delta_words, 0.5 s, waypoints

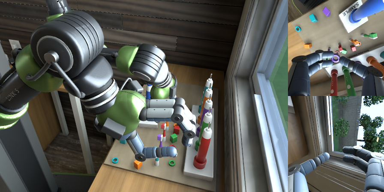R 68 282 242, 88 42 -20, 42 -90 -5, 29, tips 0 -24 129, 12 23 131, -12 23 131. L 63 489 545, 1 100 -1, 71 0 71, 12, tips 0 16 129, 12 -13 131, -12 -14 131. Base. Camera 623, 1 60 80, 100 -1 0

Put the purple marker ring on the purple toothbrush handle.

R open 1t500500500i500500500m500500500 L right 109 up 85 away 4 cw 12 close 12t500497498i500502499m500504498 B500500500
